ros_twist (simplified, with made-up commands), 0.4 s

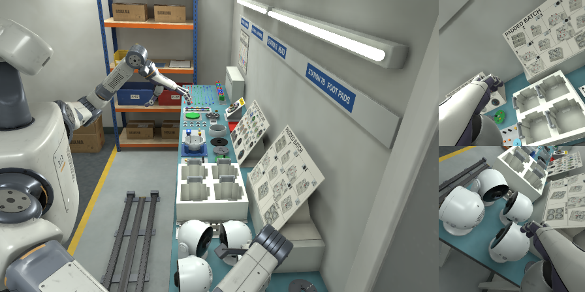R 551 -204 243, -2 -10 -99, 21 97 -11, 96, tips 15 -37 106, 21 130 107, 4 130 108, -13 131 105, -31 124 85. L 432 451 489, 0 0 -100, -100 0 0, 96, tips 15 36 106, 21 -130 107, 4 -130 108, -13 -131 105, -31 -124 85. Base. Camera 301 -707 929, 26 85 -47, 96 -27 4

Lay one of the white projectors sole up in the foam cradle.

right_twist: {linear: {x: 0.000, y: 0.000, z: 0.000}, angular: {x: 0.00, y: 0.00, z: 0.00}}
right_gripper: {position: 0.096}
right_thumb: {thumb_x: 0.000, thumb_y: 0.000, thumb_z: 0.000}
right_index: {index_x: 0.000, index_y: 0.000, index_z: 0.000}
right_middle: {middle_x: 0.000, middle_y: 0.000, middle_z: 0.000}
right_ring: {ring_x: 0.000, ring_y: 0.000, ring_z: 0.000}
right_little: {little_x: 0.000, little_y: 0.000, little_z: 0.000}
left_twist: {linear: {x: 0.000, y: 0.000, z: 0.000}, angular: {x: 0.00, y: 0.00, z: 0.00}}
left_gripper: {position: 0.096}
left_thumb: {thumb_x: 0.000, thumb_y: 0.000, thumb_z: 0.000}
left_index: {index_x: 0.000, index_y: 0.000, index_z: 0.000}
left_middle: {middle_x: 0.000, middle_y: 0.000, middle_z: 0.000}
left_ring: {ring_x: 0.000, ring_y: 0.000, ring_z: 0.000}
left_little: {little_x: 0.000, little_y: 0.000, little_z: 0.000}
cmd_vel: {linear: {x: 0.000, y: -0.001}, angular: {z: 0.000}}
